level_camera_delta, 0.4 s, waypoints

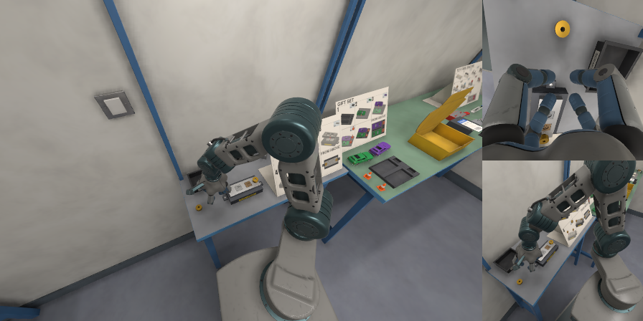R -117 664 427, -11 97 21, 13 -19 97, 39, tips 0 -29 157, 29 0 157, 0 29 157, -29 0 157. Base. Camera 761, 0 74 67, 100 0 0

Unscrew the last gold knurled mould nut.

R586500542492603526501i500500500m500500500r499500500 B500500500
